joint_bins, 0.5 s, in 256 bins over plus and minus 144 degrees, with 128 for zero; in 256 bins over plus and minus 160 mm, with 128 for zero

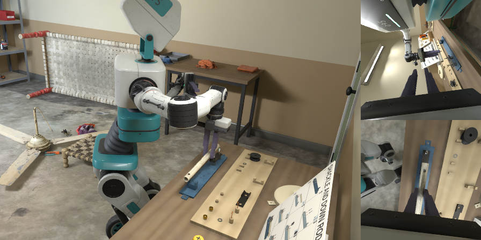R joints 125 74 -121 134 -80 86 5, 312 -288 94, -2 1 -100, 79 -61 -3, 20. L joints 8 3 12 135 -82 95 53, 318 38 245, 5 -100 0, 0 0 -100, 24. Torso joints 296. Base. Camera -31 -1369 701, 18 91 -38, 98 -17 6

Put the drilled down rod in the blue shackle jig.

126 128 127 129 124 126 129 3 128 128 128 128 128 128 128 48 128 128 128 128
